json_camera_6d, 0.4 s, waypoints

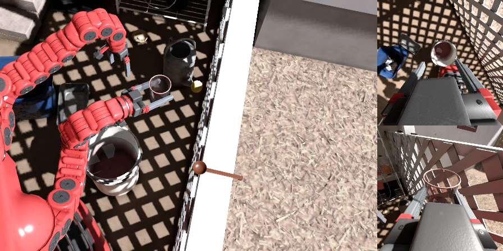R -84 -116 1277, 76 -38 53, 59 75 -31, 62. L -274 -233 1554, -7 44 90, 74 62 -25, 80. Camera 2230, 8 -44 -90
{"right": {"position": [-0.084, -0.116, 1.277], "rotation": [0.280, -0.544, -0.791, 0.586, 0.749, -0.309], "gripper": 0.062}, "left": {"position": [-0.274, -0.233, 1.554], "rotation": [0.667, -0.648, 0.368, 0.742, 0.624, -0.246], "gripper": 0.080}}

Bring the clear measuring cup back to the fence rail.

{"right": {"position": [0.011, -0.109, 1.132], "rotation": [0.300, -0.487, -0.820, 0.340, 0.858, -0.385], "gripper": 0.058}, "left": {"position": [-0.273, -0.232, 1.554], "rotation": [0.668, -0.647, 0.368, 0.741, 0.624, -0.246], "gripper": 0.080}}
